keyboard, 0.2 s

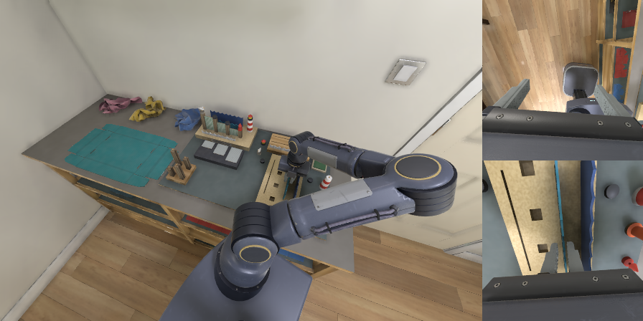R 204 663 423, 0 100 0, 94 0 -35, 15. L -587 250 -45, 0 100 0, 54 0 84, 110. Base. Head -57 51. Camera 747, 0 78 62, 100 0 0

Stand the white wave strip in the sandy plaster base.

R> d2 r22 w5 q3
